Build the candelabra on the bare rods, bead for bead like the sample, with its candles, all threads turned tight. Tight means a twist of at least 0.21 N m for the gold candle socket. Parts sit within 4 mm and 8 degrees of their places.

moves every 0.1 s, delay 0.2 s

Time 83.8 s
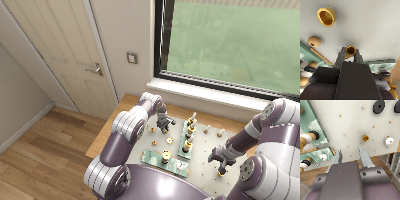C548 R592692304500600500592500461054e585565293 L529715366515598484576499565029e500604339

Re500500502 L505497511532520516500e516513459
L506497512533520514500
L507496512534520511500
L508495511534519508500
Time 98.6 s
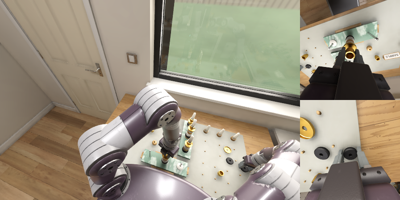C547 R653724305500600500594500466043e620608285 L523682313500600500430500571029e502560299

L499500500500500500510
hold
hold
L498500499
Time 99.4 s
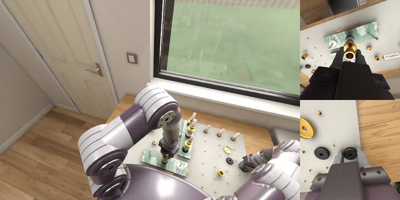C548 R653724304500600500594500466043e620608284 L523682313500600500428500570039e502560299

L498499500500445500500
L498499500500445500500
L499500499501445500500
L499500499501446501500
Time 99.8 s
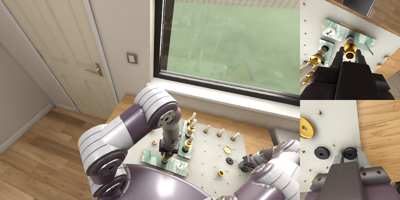C548 R652724304500600500594500466043e620608284 L523682313500600500400500503039e501560299

L499499499500445500500
L499499500500445500500
L499499500500445500500
L499499499500445500500
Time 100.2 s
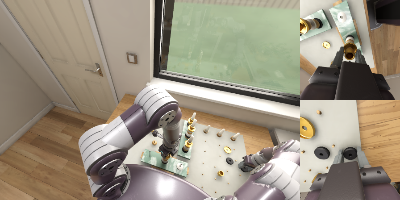C548 R652724304500600500594500466043e620608284 L523682313500600500431500428039e502560299

L499499499500445500500
L499499500500445500500
L499499500500445500500
L499499499500446500500
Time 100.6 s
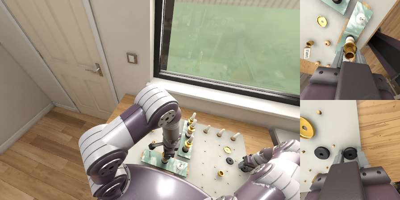C548 R652724304500600500594500466043e620608284 L523682313500600500508500400039e502560299

L499500499500445501500e499502499
L498500499500445501500
L498499499501445500500
L499499499501445500500
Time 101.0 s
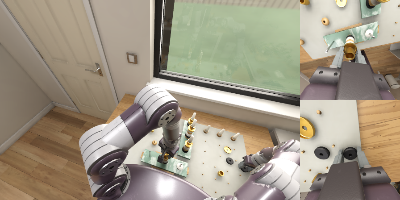C548 R652724304500600500594500466043e620608284 L523681313500600500579500439039e502559299

L499499499500445500500
L499499500500446500500
L499499500500445500500
L499500499500445500500
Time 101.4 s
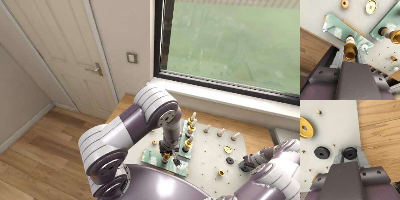C548 R652723304500600500594500466043e620607284 L523681313500600500598500518039e501559299

L498500499501445500500
L498499499501446500500
L499499499500446500500
L499499500500445500500
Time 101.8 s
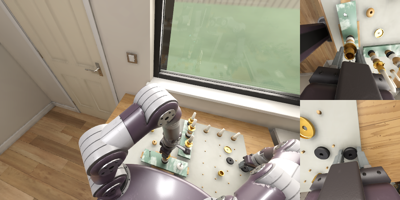C548 R652723304500600500594500466043e620607284 L523681313500600500552500585039e502559299

L499499500501449500500
L499499499501469500500
L499499499500489500500
hold
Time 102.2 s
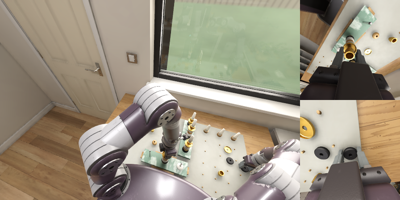C548 R652723304500600500594500466043e620607284 L523681313500600500474500597039e501559299

L499500500500500500478
hold
hold
hold
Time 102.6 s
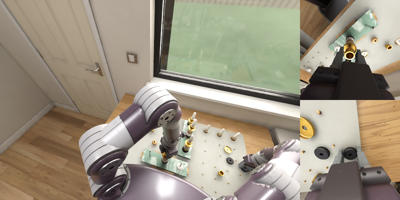C548 R652723304500600500594500466043e620607284 L523681313500600500465500594037e502559299

L499499500500504500500
L499499500500524500500
L499499500500544499500
L499499499500553499500
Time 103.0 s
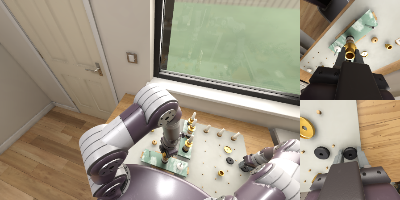C548 R652723304500600500594500466043e620607285 L523681313500600500467500594029e502559299

L499499499499555500500
L499499499499555500500
L499499499499555500500
L499499499499555500500
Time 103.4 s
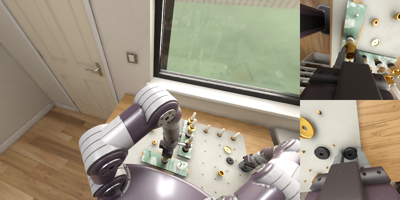C548 R652723304500600500594500466043e620607284 L523681313500600500540500592029e502559299

L499499499499555500500
L499499499499555500500
L499499499499555500500
L499499499499554500500
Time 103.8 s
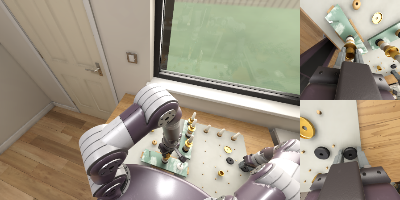C548 R652723304500600500594500466043e620607284 L523681313500600501595500532029e502559299

L499499499499555500500
L499499499500555500500
L499499499500555500500
L499499499499555500500
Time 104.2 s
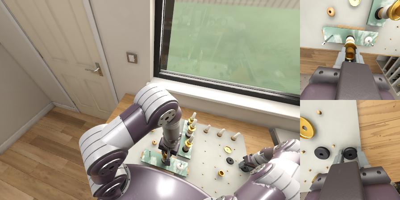C548 R652723304500600500594500466043e620607284 L523681313500600500587500451029e502559299

L498499499500555500500
L498499499500555500500
L498499500499555500500
L498499499499555500500
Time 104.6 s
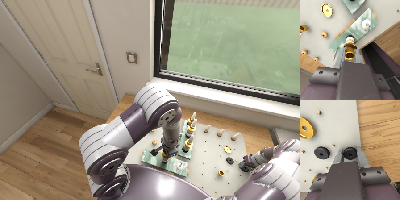C548 R652723304500600500594500466043e620607284 L523681313500600500522500402029e502559299

L498500499500555500500
L499500500499555500500
L499500500499555500500
L499500499499555500500
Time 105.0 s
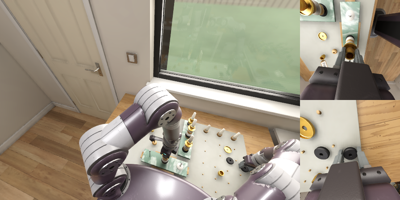C548 R652723304500600500594500466043e620607284 L523681313500600501442501418029e502559299

L499500499499555500500
L499500500499555500500
L499500500500555500500
L499500500500555500500
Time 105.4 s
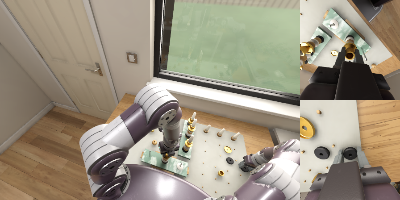C548 R652723304500600500594500466043e620607285 L523681313500600500401500488029e502559299

L499500500499551500500
L499500500499531500500
L499500500500511500500
hold
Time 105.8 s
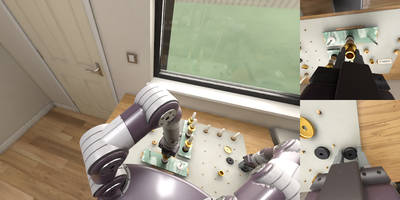C547 R652723304500600500594500466043e620607285 L523681313500600500423500564029e502559299

hold
L499499500500500500510
hold
hold
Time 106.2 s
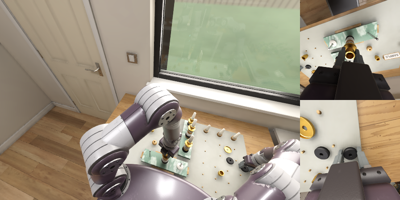C547 R652723304500600500594500466043e620607285 L523681313500600500430500571029e502559299

L498500499
L498500499500496500500
L499499499500476500500
L499499499500456500500
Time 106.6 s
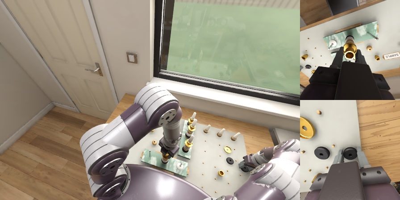C548 R652723304500600500594500466043e620607284 L523681313500600500430500571039e502559299

L499500499501447500500
L498500499501445500500
L499499499500445500500
L499499500500446500500
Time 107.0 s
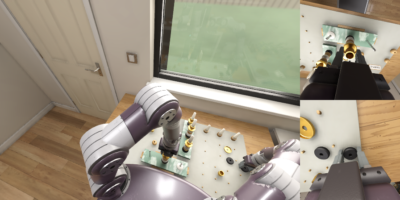C548 R652723304500600500594500466043e620607284 L523681313500600500403500523039e502559299

L499499500500445500500
L499499499500445500500
L499500499501446501500
L499500499501445501500
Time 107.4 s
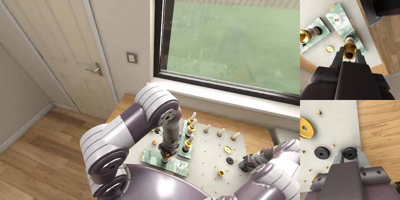C548 R652723304500600500594500466043e620607284 L523681313500600500418500443039e502559299

L499499500500445500500
L499499500500445500500
L498499499500445500500
L499499499500445500500
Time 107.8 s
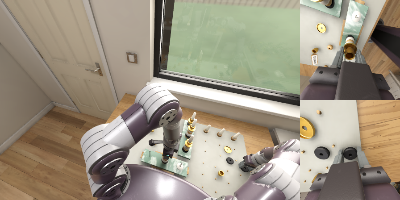C548 R652723304500600500594500466043e620607284 L523681313500600500487500401039e502559299

L499500500501445500500
L499500500501445500500
L499499499500446500500
L499499499500446500500
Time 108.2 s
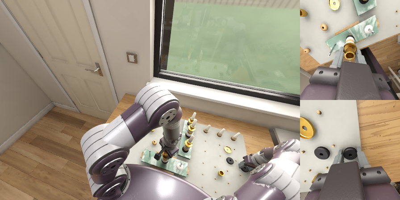C548 R652723304500600500594500466043e620607284 L523681313500600500565500424039e502559299

L499499499500445500500
L499499499500444500500
L499499500501445500500
L498500500501446500500
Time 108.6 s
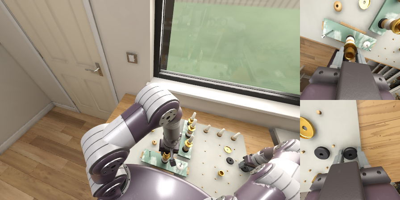C548 R652723304500600500594500466043e620607284 L523681313500600500600500497039e502559299

L498500499500445500500
L499499499500445500500
L499499500501445500500
L499499499501446500500
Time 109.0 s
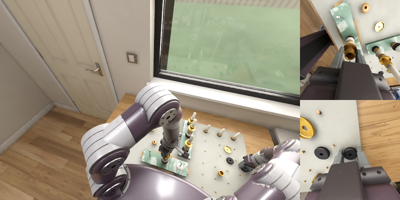C548 R652723304500600500594500466043e620607284 L523681313500600500569500572039e502559300

L499499499500446500500
L499499499500448500500
L499500500500468500500
L499500500500490500500
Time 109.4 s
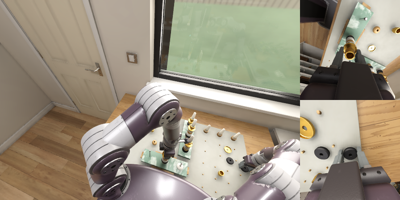C548 R652723304500600500594500466043e620607284 L523681313500600500493500600039e502559300

hold
L499499499501500500478
hold
hold
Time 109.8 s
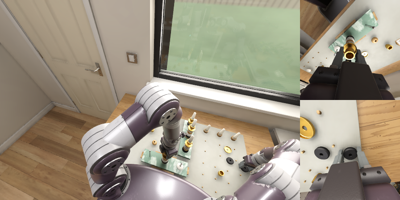C548 R652723304500600500594500466043e620607284 L523681313500600500465500594039e502559300

hold
L498499499500504500500
L498499499500524500500
L498499499499544500500
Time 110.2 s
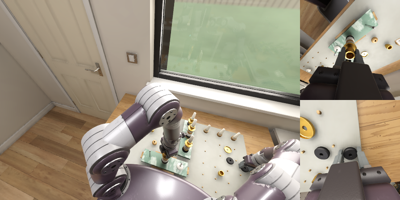C548 R652723304500600500594500466043e620607284 L523681313500600500465500594029e502559299

L498499499499553500500
L498499499499555500500
L498499500499555500500
L498499500499555500500
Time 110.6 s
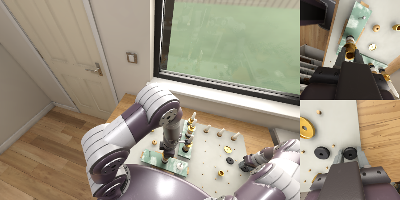C548 R652723304500600500594500466043e620607284 L523681313500600501520499598029e502559299

L498499500499555500500
L498500500499555500500
L498500500499554500500
L498500500499555500500
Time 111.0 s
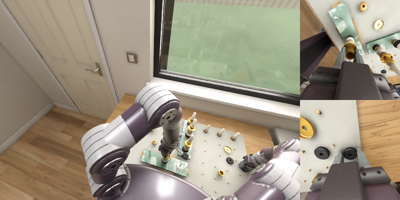C547 R652723304500600500594500466043e620607285 L523681313500600501586499551029e502559300

L499500500499555500500
L499500500500555500500
L499500500500555500500
L499500500500554500500
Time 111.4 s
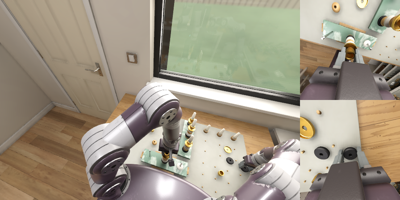C547 R652723305500600500594500466043e620607285 L523681313500600500595500470029e502559300

L499500500500555500500
L499500500500555500500
L499500500499555500500
L499500500499555500500
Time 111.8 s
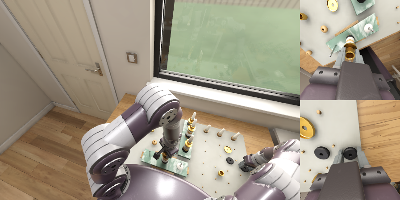C548 R652723304500600500594500466043e620607285 L523681313500600500542500409029e503559300

L499500499499555500500
L499500499499555500500
L499500499499555500500
L499500499499555500500
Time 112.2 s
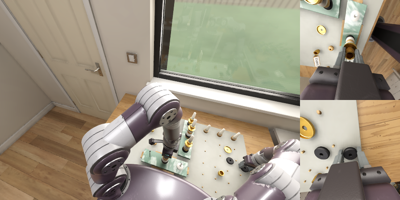C548 R652723304500600500594500466043e620607285 L523681313500600500461500408029e503559300

L499500499499555500500
L499500499499555500500
L499500499499555500500
L499500499499555500500
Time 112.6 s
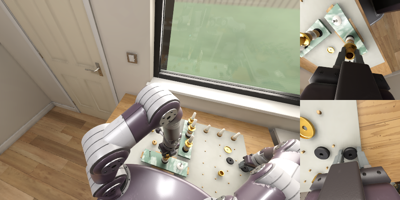C548 R652723304500600500594500466043e620607284 L523681313500600501405500468029e503559300

L499500499499555500500
L499500499500551500500
L499500499500532500500
L498499499500511500500
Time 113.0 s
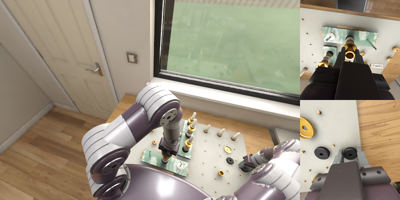C548 R652723304500600500594500466043e620607284 L523681313500600500412500548029e503559300

hold
hold
L498499499500500500510
hold
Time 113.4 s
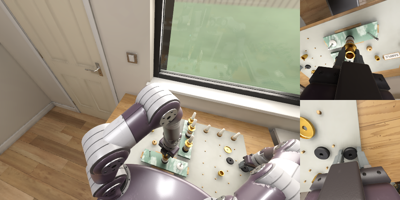C548 R652723304500600500594500466043e620607284 L523681313500600500430500571029e503559299

hold
hold
L500500500500496499500
L499500500500477500500
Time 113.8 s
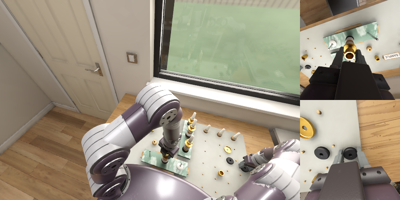C548 R652723304500600500594500466043e620607284 L523681313500600500430500571039e503559300

L499499500500456500500
L499499499500447500500
L499500499500446500500
L499500499500445500500
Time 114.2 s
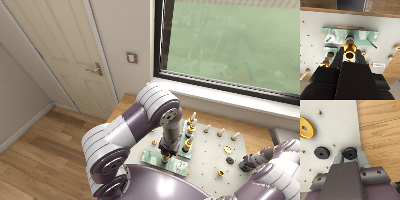C548 R652723304500600500594500466043e620607284 L523681313500600500406500533039e503559300

L499499500501444500500
L498499500501445501500
L498499499500445500500
L499500499500445500500
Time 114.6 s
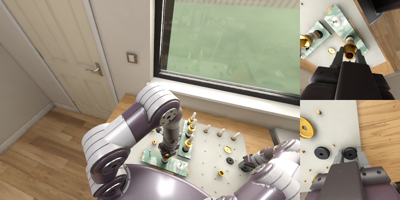C548 R652723304500600500594500466043e620607284 L523681313500600500412500452039e503559300

L499500499500445500500
L499499499500445500500
L499499499500445500500
L499499500500445500500
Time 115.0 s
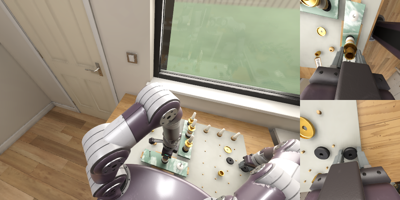C548 R652723304500600500594500466043e620607284 L523682313500600500476500403039e503559300

L499500500500446500500
L498500499500446500500
L499499499500445500500
L499499500500445500500
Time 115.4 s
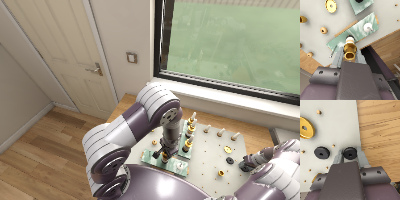C548 R652723304500600500594500466043e620607284 L523682313500600500556500417039e503559300

L499499500500445501500
L499499499500445500500
L499499499501446500500
L499500500501446500500
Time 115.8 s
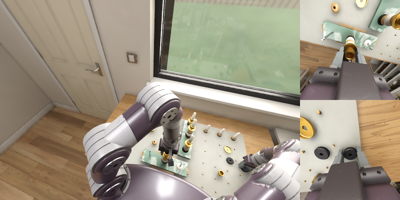C548 R652723304500600500594500466043e620607284 L523681313500600500599500487039e503559300

L499500500500445500500
L499499499500445500500
L499499499500445500500
L499499499501446500500
